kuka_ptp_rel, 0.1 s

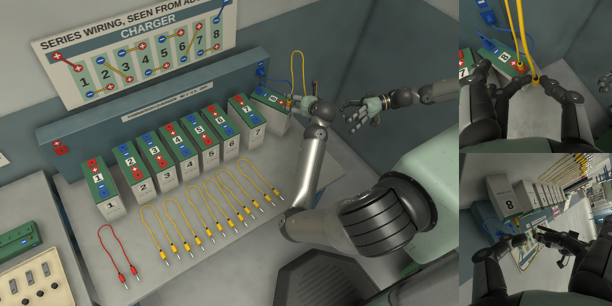R joints 72 73 -119 104 12 28 -11, 512 -220 956, 42 84 -34, -80 52 31, 24, tips 0 -22 129, 23 103 129, 0 20 130, -23 98 133. L joints 21 4 -43 104 -6 -67 112, 601 -105 996, 68 -38 -62, -52 -85 -4, 9, tips 0 15 144, 23 -78 145, 0 -12 146, -23 -78 144. Torso joints 813. Base. Camera 4 614 1918, 48 -31 -82, -51 -86 2

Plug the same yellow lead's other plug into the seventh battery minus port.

R: PTP_REL {A1 2.79, A2 1.28, A3 0.62, A4 2.50, A5 -6.78, A6 -2.52, A7 3.30}
R: GRIP(24.3)
L: PTP_REL {A1 -1.41, A2 -2.80, A3 7.92, A4 -0.09, A5 -8.64, A6 0.02, A7 -1.80}
L: GRIP(0.0)
